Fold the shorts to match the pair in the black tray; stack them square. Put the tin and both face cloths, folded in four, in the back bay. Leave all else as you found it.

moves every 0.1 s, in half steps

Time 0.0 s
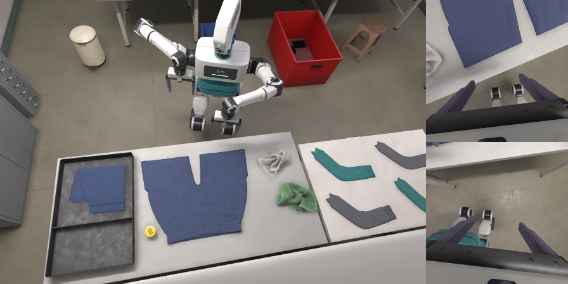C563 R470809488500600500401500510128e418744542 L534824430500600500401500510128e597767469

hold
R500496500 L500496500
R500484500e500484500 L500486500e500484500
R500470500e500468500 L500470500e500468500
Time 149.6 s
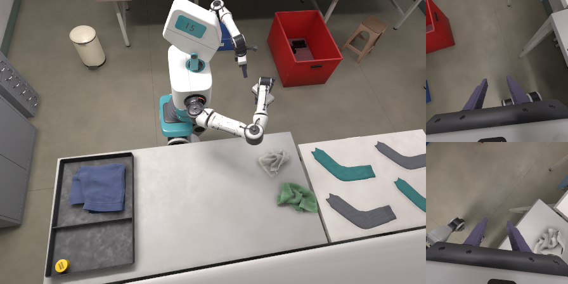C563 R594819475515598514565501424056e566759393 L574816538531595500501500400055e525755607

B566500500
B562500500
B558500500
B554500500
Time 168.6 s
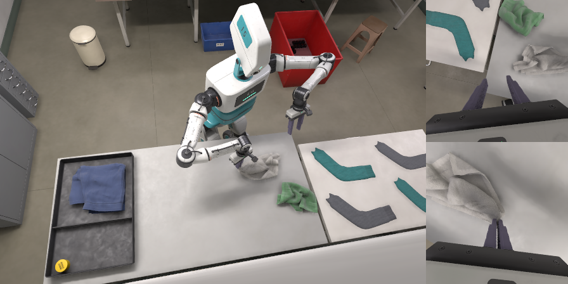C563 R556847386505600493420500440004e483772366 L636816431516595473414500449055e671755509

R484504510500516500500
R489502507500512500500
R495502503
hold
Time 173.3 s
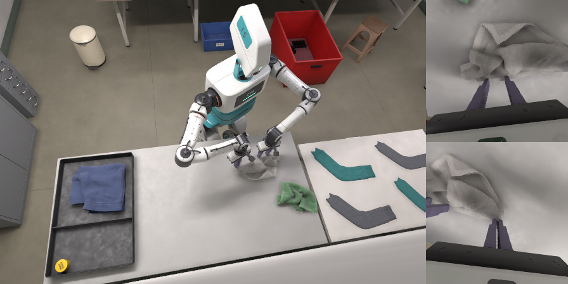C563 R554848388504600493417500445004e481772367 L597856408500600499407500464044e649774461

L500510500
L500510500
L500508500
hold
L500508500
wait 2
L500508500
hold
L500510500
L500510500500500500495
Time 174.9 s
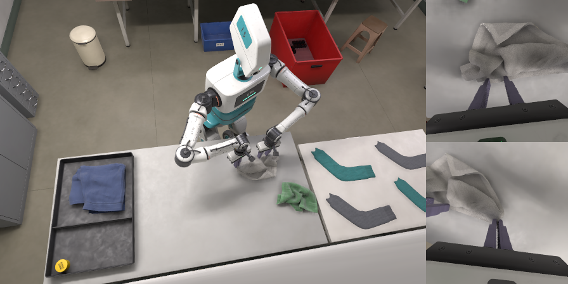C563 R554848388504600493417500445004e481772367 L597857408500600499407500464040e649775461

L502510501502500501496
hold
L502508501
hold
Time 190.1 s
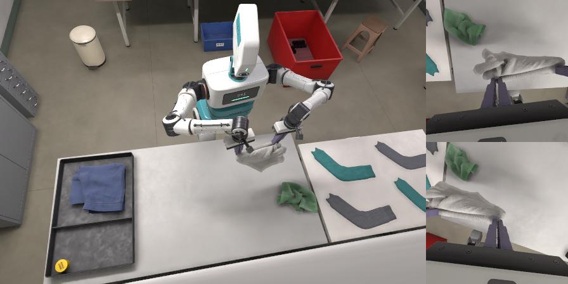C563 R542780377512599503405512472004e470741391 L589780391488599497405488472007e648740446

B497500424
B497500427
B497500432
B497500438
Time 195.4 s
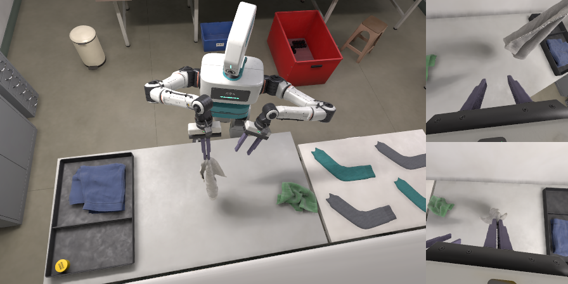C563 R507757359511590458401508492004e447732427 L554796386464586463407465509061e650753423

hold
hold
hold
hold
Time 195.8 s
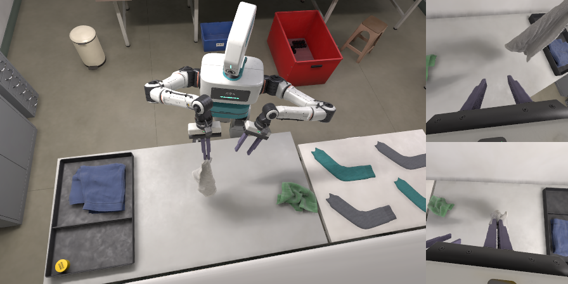C563 R507757359511590458401508492004e447732427 L554796386464586463407465509061e650753423

hold
hold
hold
hold
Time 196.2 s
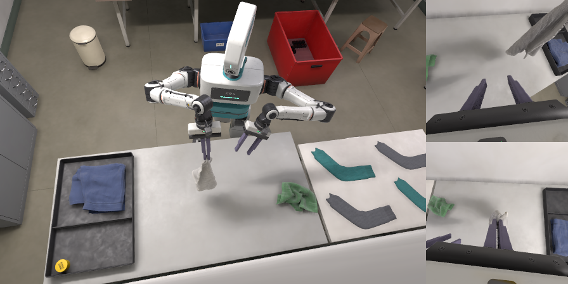C563 R507757359511590458401508492004e447732427 L554796386464586463407465509061e650753423

hold
hold
hold
hold
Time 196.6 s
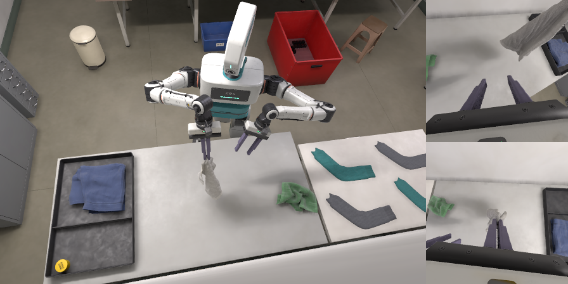C563 R507757359511590458401508492004e447732427 L554796386464586463407465509061e650753423

hold
hold
hold
hold
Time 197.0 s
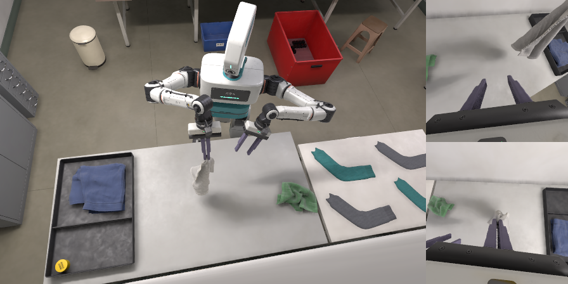C563 R507757359511590458401508492004e447732427 L554796386464586463407465509061e650753423

hold
hold
hold
hold
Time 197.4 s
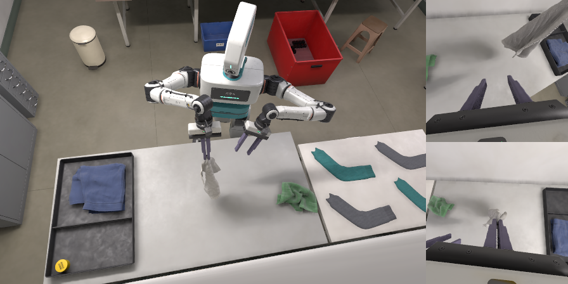C563 R507757359511590458401508492004e447732427 L554796386464586463407465509061e650753423

hold
hold
hold
hold
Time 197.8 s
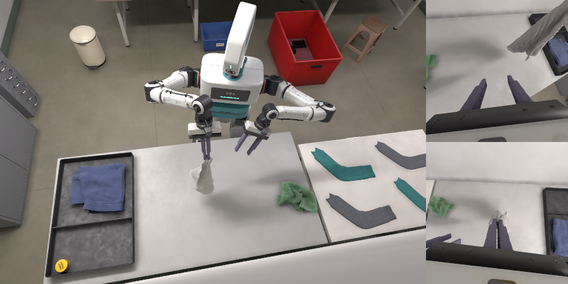C563 R507757359511590458401508492004e447732427 L554796386464586463407465509061e650753423

hold
hold
hold
hold
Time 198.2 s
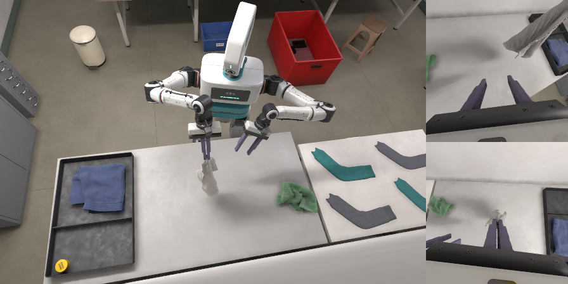C563 R507757359511590458401508492004e447732427 L554796386464586463407465509061e650753423

hold
hold
hold
hold
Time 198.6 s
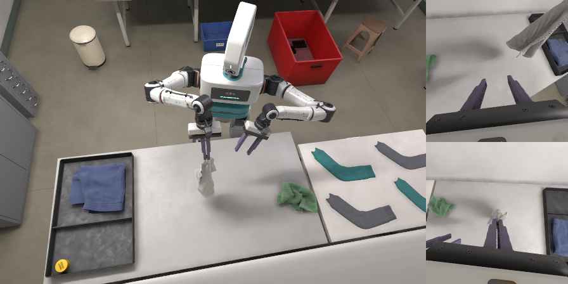C563 R507757359511590458401508492004e447732427 L554796386464586463407465509061e650753423

hold
hold
hold
hold
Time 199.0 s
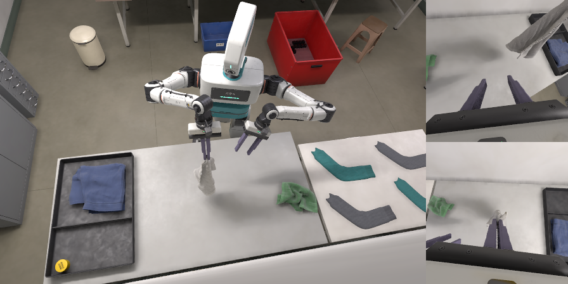C563 R507757359511590458401508492004e447732427 L554796386464586463407465509061e650753423

hold
hold
hold
hold
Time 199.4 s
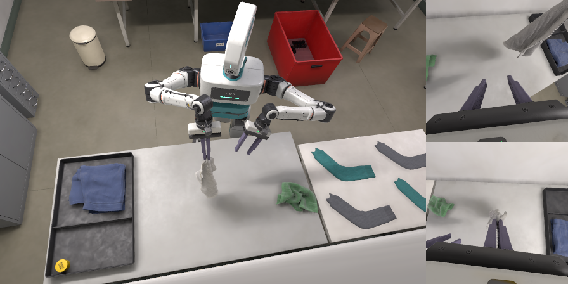C563 R507757359511590458401508492004e447732427 L554796386464586463407465509061e650753423

hold
hold
hold
hold
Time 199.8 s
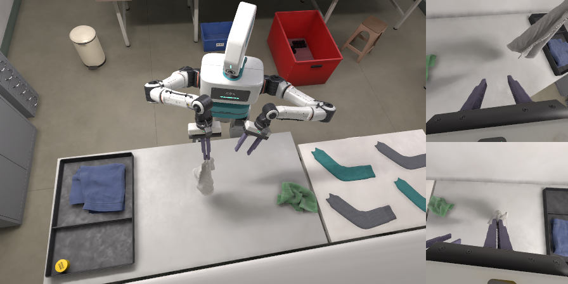C563 R507757359511590458401508492004e447732427 L554796386464586463407465509061e650753423

hold
hold
hold
hold
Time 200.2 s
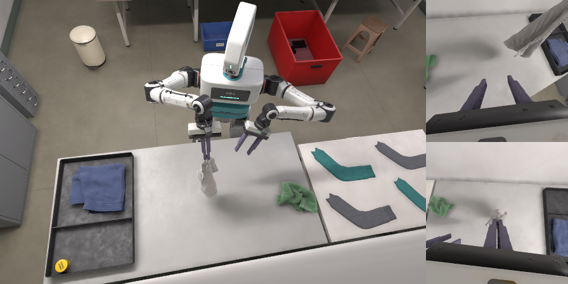C563 R507757359511590458401508492004e447732427 L554796386464586463407465509061e650753423

hold
hold
hold
hold
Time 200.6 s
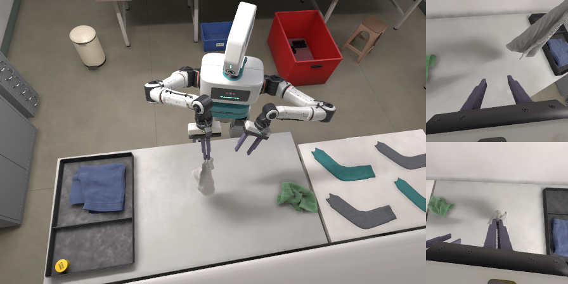C563 R507757359511590458401508492004e447732427 L554796386464586463407465509061e650753423

hold
hold
hold
hold
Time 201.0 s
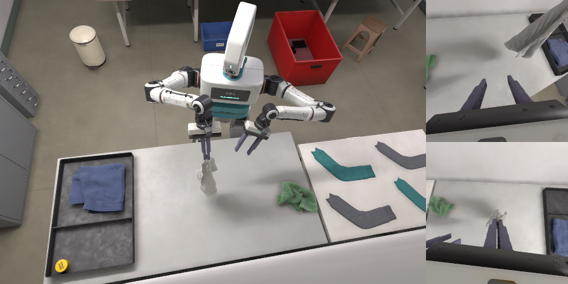C563 R507757359511590458401508492004e447732427 L554796386464586463407465509061e650753423

hold
hold
hold
hold
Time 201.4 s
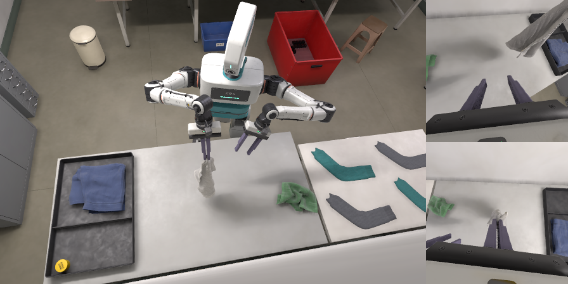C563 R507757359511590458401508492004e447732427 L554796386464586463407465509061e650753423

hold
hold
hold
hold
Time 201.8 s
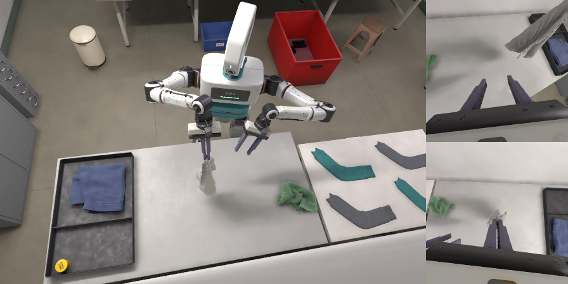C563 R507757359511590458401508492004e447732427 L554796386464586463407465509061e650753423

hold
hold
hold
hold
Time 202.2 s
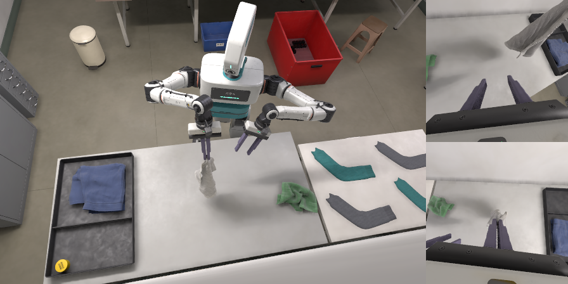C563 R507757359511590458401508492004e447732427 L554796386464586463407465509061e650753423

hold
hold
hold
hold
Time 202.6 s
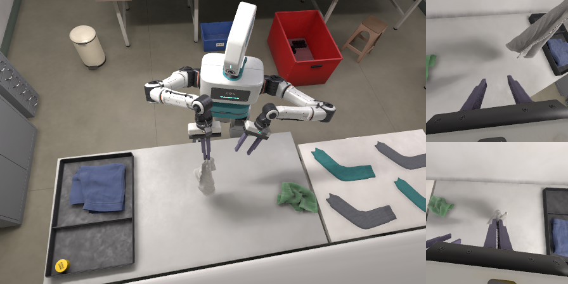C563 R507757359511590458401508492004e447732427 L554796386464586463407465509061e650753423

hold
hold
hold
hold
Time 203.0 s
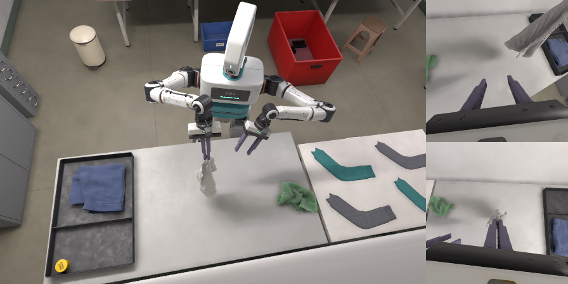C563 R507757359511590458401508492004e447732427 L554796386464586463407465509061e650753423

hold
hold
hold
hold
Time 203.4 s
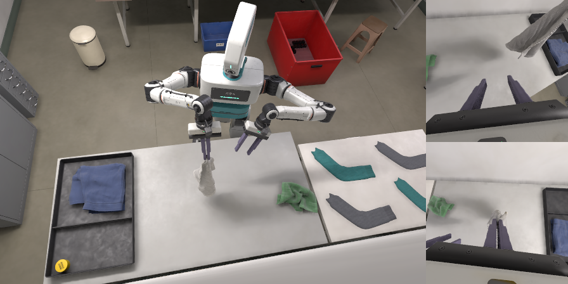C563 R507757359511590458401508492004e447732427 L554796386464586463407465509061e650753423

hold
hold
hold
hold
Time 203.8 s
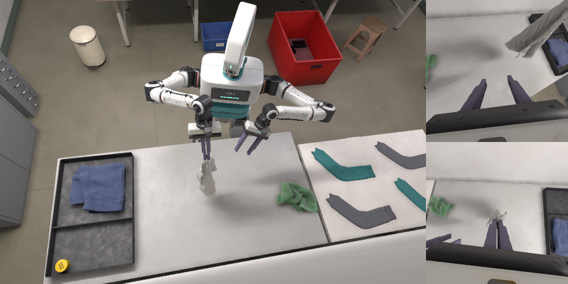C563 R507757359511590458401508492004e447732427 L554796386464586463407465509061e650753423

hold
hold
hold
hold
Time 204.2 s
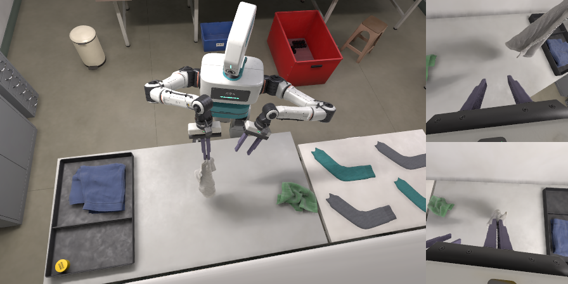C563 R507757359511590458401508492004e447732427 L554796386464586463407465509061e650753423

hold
R500506500 L497504500498502499497
R500510500 L492506501495502496495
R498518499 L485512503489502494500e484484492
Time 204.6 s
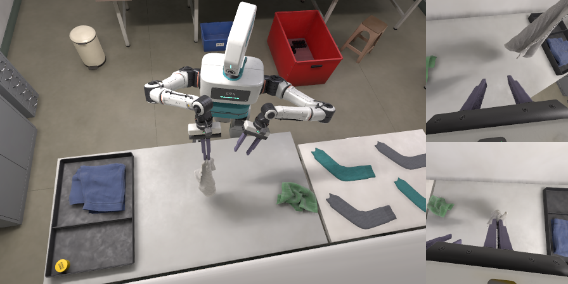C563 R507759359511590458401508492004e447733426 L552797386466585461406467511061e649752422

R500522500 L481514505485504493500e478482489
R499524502500498500500 L476516507484504492500e474490481
R500524500 L475518505484504492495e467490478
R500524500 L472520506482504490500
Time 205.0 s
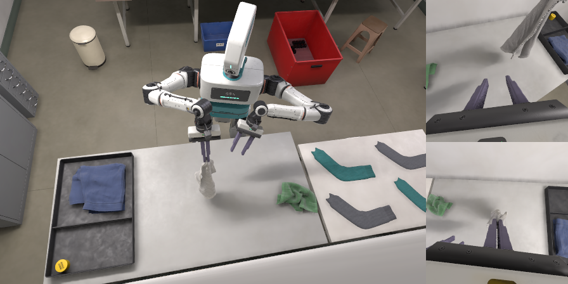C563 R507764359511590458401508491004e444735426 L547801387470582451405475517051e643749418

R500522500 L472520506481504492497
R500522500 L472520506482504493500
R500522500 L469522506484504494500
R500520500 L466524506483504496500
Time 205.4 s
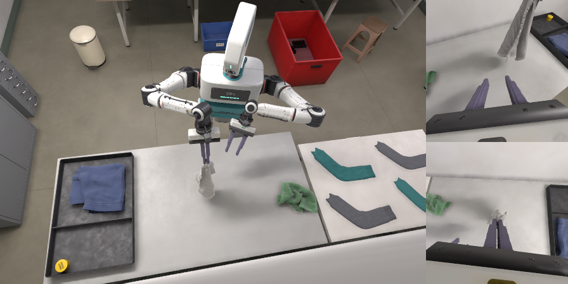C563 R507769359511590458401508491004e443738426 L540805388472576441404483523048e633747413

R500520500 L466524506481504495495
R500520500 L465522505481504495500
R500518500 L464524506483504496500
R500518500 L464526506483504496500
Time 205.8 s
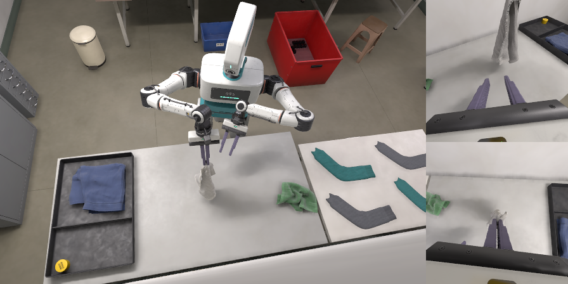C563 R507773359511590458401508491004e441740425 L532811390473568432405490528043e620748407

R500516500 L464524506483504496497
R500512500 L471518504487504497500
R500508500 L479514503491502498500
R500504500 L490508502
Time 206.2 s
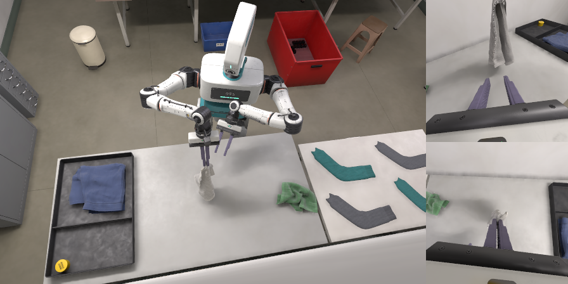C563 R507776359511590458401508491004e441741425 L526815391473562426405495531040e607750404

hold
hold
hold
hold
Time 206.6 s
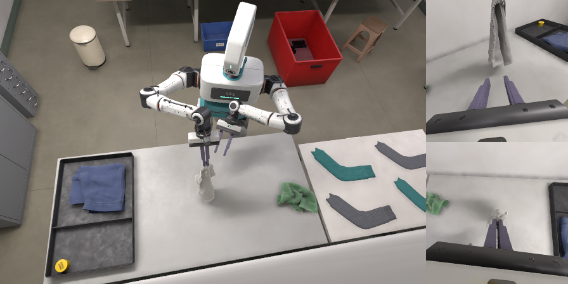C563 R507776359511590458401508491004e440741425 L526815391473562426405495531040e606750403

hold
hold
hold
hold
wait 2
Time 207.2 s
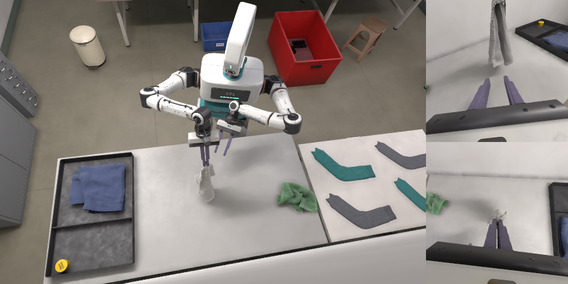C563 R507776359511590458401508491004e440741425 L526815391473562426405495531040e606750403

hold
hold
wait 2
L500500500500500503500
L500500497503498505500
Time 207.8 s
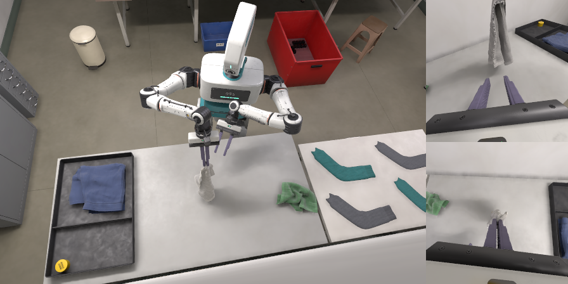C563 R507776359511590458401508491004e440741425 L526815391473562426405494530040e607750403

L500502497508494509500
L500504497510492510500
L500504497513492513500
L501504496513492516500
